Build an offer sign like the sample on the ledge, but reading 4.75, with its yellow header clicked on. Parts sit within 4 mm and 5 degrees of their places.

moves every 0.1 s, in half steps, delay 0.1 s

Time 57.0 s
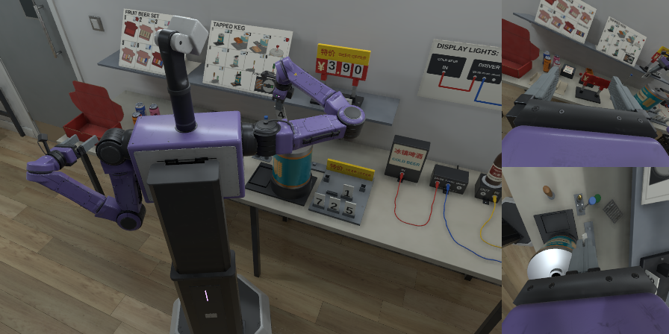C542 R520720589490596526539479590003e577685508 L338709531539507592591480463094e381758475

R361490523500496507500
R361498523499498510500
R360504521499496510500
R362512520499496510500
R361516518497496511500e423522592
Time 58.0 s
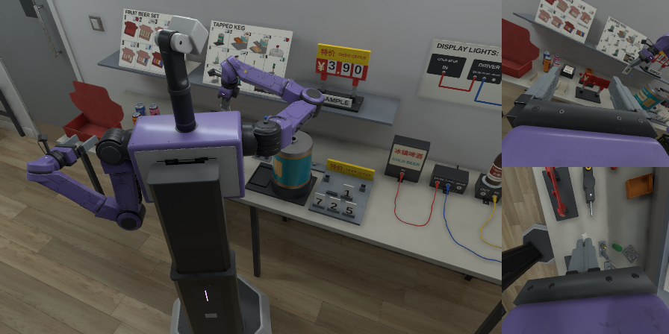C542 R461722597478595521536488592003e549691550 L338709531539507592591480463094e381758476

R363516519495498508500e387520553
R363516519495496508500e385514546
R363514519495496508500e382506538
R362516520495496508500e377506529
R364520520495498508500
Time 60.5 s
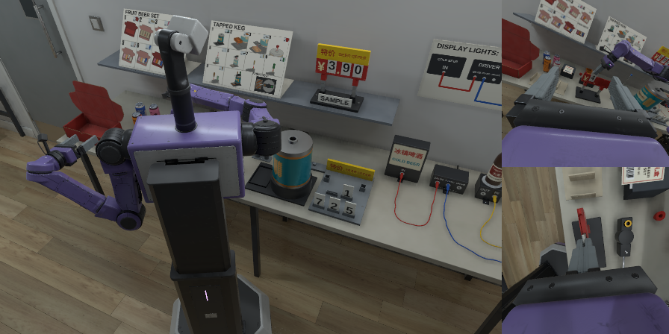C542 R404754605468594511533500594003e497706561 L338709531539507592591480463094e381758475

hold
hold
hold
R502500499500500500517
hold
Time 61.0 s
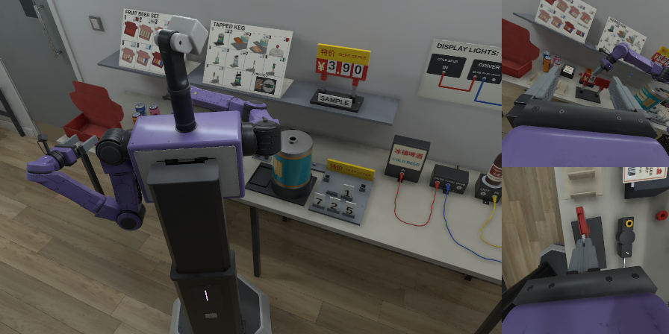C542 R404756605468594511533500594008e497707560 L338709531539507592591480463094e381758475

hold
R500500500
R500494500
R506464499e507492503
R521434496
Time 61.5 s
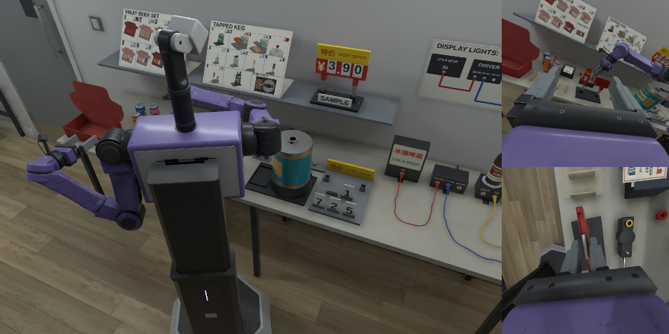C542 R405755604468594511533500594020e497707560 L338709531539507592591480463094e381758476

R558424488503502498500
R596438480505502497500
R626458472504502495500
R639472470504502495510
R643480468504502495500
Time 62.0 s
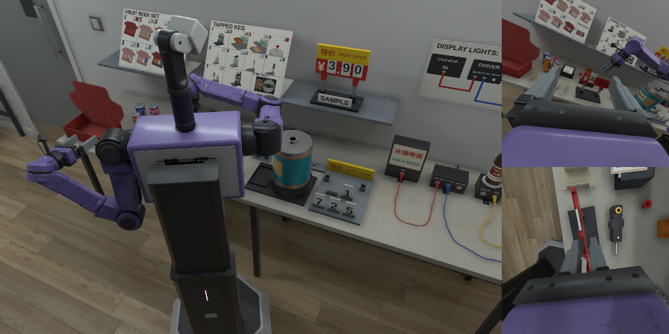C542 R420743601470594514534497594021e511703562 L337709531539507592591479463094e381758475

R641484469506502494500e631496464
R641484469505502492500
R641484469505504492500
R644486470503504493500
R644486470503504493500
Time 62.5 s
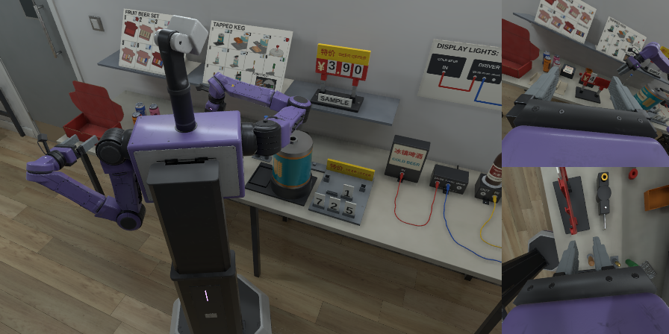C542 R450739595473594519536491593030e539701555 L337709531539507592591479463094e381758475

R645486472503502493500e607482418
R642484471503502493500
R643484473502502492500
R643482473502502492500
R644482474502502492500
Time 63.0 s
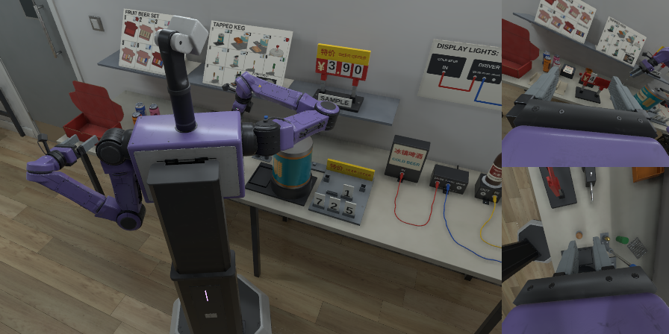C542 R480735590478595523537487592030e562697537 L338709531539507592591480463094e381758476

R643480473502502492500
R642482471502504492500
R643482468500504493500
R641484462500504493500
R641486458500502493500
